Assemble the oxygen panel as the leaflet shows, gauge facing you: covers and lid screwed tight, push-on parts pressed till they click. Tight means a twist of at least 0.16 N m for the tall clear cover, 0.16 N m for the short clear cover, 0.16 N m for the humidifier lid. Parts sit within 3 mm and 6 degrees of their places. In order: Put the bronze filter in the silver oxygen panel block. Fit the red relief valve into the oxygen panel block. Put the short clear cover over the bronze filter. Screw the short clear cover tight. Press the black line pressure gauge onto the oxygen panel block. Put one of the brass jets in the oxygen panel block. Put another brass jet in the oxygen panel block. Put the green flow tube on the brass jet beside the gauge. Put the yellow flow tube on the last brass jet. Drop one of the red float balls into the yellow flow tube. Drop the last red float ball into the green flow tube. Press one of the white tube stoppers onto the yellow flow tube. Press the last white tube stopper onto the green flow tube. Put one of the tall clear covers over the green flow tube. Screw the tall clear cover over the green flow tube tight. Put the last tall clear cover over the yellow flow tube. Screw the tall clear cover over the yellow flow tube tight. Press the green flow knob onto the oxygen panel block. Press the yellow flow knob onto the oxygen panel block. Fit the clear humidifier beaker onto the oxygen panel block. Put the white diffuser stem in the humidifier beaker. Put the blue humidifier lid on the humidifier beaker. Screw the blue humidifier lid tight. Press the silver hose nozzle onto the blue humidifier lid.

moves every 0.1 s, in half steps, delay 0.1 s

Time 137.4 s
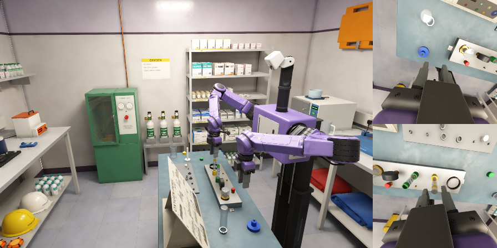C519 R536658562500600500452500588033e552574641 L562651470500600500475500597032e631585424

R399542586500438500500e501566558
R389564593501438501500e500574554
R388576594501440501500
R389582593501442501500
R391586591501442501500
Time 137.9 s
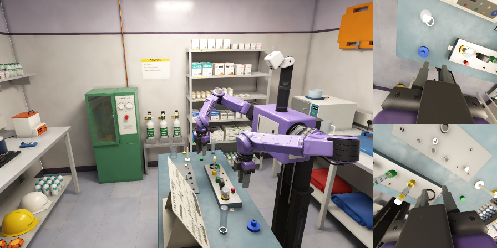C519 R518666578500600499422501562037e552586650 L562651470500600500475501597032e631585424

R396590589501440501500
R405592580501438501500e489560500
R429586562501446501500e489554494
R456572538500458503500e489544491
R480546517500476503500e493526493
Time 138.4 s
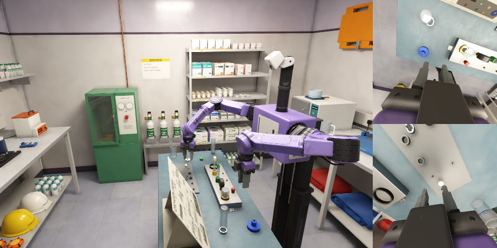C519 R497684595501600500403501524037e550598652 L562651470500600500475501597032e631585424

R493522504500488503500e496512496
Re499504499
hold
hold
hold
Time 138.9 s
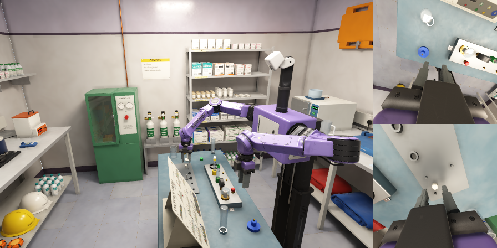C519 R494690597500600500401500513037e549602651 L562651470500600500475501597032e631585424

R499514499
R500528497
R500538497
R500538497
R499526499
hold
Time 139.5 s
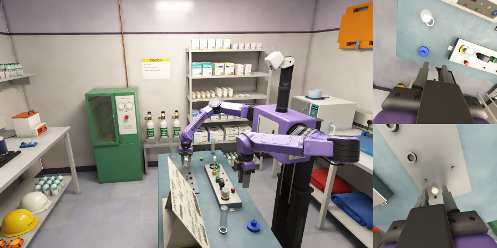C519 R494696597500600500401500513037e548604649 L562651470500600500475501597032e631585424

hold
R500500500500500500464
hold
hold
hold
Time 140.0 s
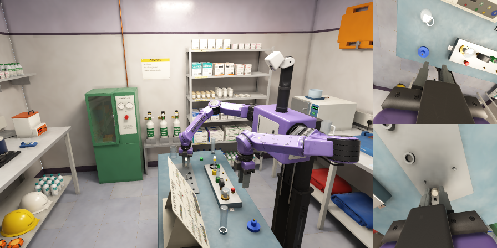C519 R494697597500600500401500513016e548604649 L562651470500600500475501597032e631585424

hold
hold
R510478490
R520454477e506480509
R543426449e508470511
R564414425
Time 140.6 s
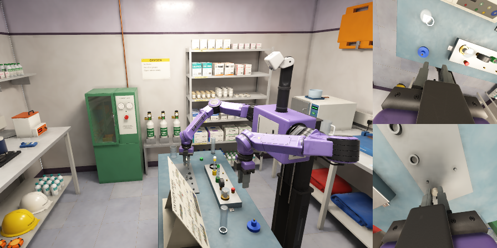C519 R497691594500600500401500513016e549601650 L561651470500600500475501597032e631585424

R584410406
R591410396
R594412393
R594414390499500499500e489446455
R597416390e489446446
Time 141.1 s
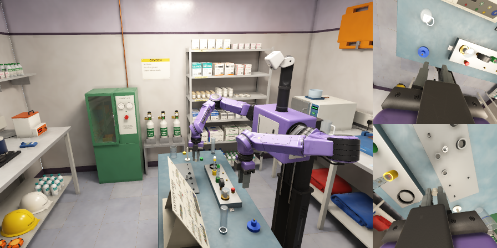C519 R515672573499600500401499513016e548590645 L562651470501600499475501597032e631585424

R598420389e489446438
R600424387e489442424
R598430386e492444412
R595448392e493454411
R583472404e495468415
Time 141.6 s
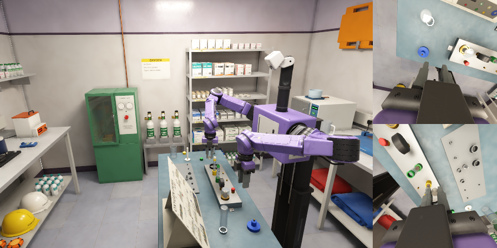C519 R535657550499600500401499513016e546579630 L562651470500600499475501597032e631585424

R560506432e490492433
R534530461e490506456
R513534485
R504522496
hold
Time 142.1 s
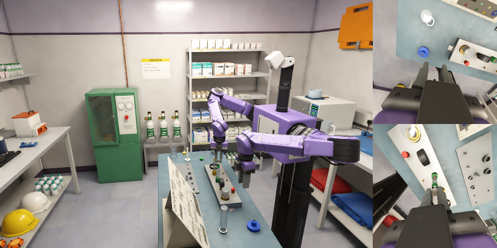C519 R543660541500600500401500513016e544578620 L562651470500600500475501597032e631585424

hold
hold
hold
R499502501
R499504501
R499508501503500500500
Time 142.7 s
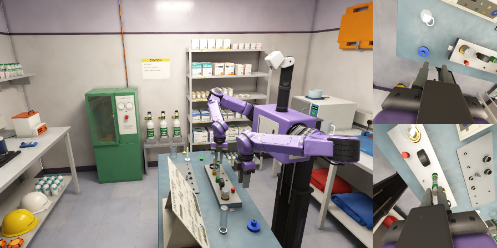C519 R543661540500600500401500513016e544578620 L562651470500600500475501597032e631585424

R500510500
R501514499
R501514499
R500516500
R500514503
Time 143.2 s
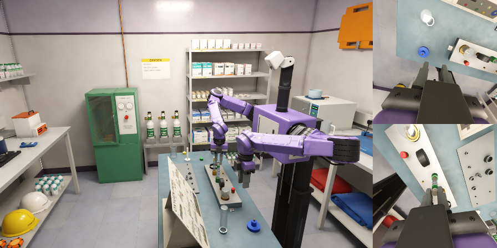C519 R543663540500600501401500513016e544579619 L562651470500600500475501597032e631585424

R500516503
R501520501
hold
R499520501
hold
